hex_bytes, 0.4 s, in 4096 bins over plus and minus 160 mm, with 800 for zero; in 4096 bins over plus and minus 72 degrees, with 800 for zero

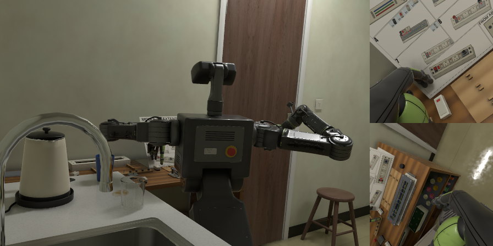R 405 292 1755, -95 29 -7, 20 81 56, 96, tips 15 -12 123, 21 106 124, 4 106 125, -13 107 122, -28 104 102. L -118 477 1904, 0 100 1, 46 0 -89, 87, tips 15 4 125, 24 -98 125, 6 -98 125, -10 -40 66, -21 -39 60. Base. Camera 534, 1 14 99, 100 -6 0

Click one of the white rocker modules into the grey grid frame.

8018047FC8008008000008008008008008008008008008008008008008008008007F47F78348048007F538A7FC77B8058018938007FF8997FF800800800800800800800800800
